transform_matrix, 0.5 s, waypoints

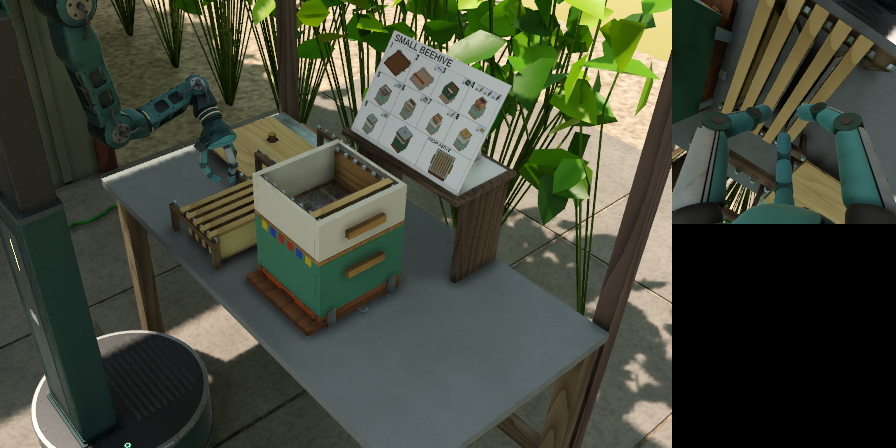R 390 -84 182, 0 -24 -97, 2 97 -24, 36, tips 0 -26 152, 23 13 153, -23 13 152. Base. Camera -522 -1620 1360, 52 61 -61, 77 -64 1
matrix: -1.000 0.021 -0.001 0.390 0.021 0.970 -0.242 -0.084 -0.005 -0.242 -0.970 0.182; gripper: 0.036; thumb: 0.000 -0.026 0.152; index: 0.023 0.013 0.153; middle: -0.023 0.013 0.152
base: 0.000 0.000 0.000

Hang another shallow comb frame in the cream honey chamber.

matrix: -1.000 0.020 -0.006 0.380 0.021 0.976 -0.217 -0.040 0.001 -0.217 -0.976 0.129; thumb: 0.000 -0.027 0.152; index: 0.024 0.013 0.153
